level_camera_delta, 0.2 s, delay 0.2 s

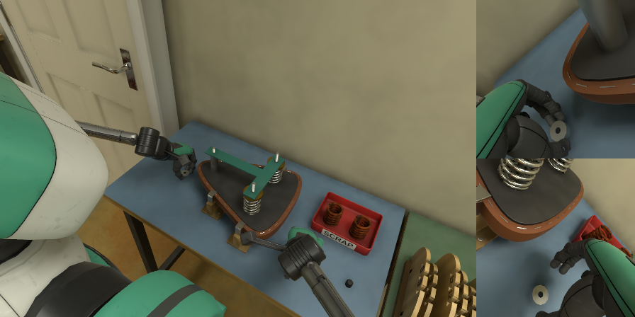R 142 669 359, 1 100 -2, 35 1 94, 61, tips 15 9 124, 24 84 125, 6 84 125, -10 40 66, -21 39 60. L -152 697 669, 0 100 1, -52 1 -85, 22, tips 15 -27 124, 24 -63 125, 7 -64 125, -10 -40 66, -21 -39 59. Base. Camera 1514, 2 69 73, 100 -2 0

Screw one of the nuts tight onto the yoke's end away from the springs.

R500500500500500500501t500500500i500501500m500500500r500500500l500500499 L501482499500501500483t501486496i500506498m499508498r500500495l501499495 B500500500
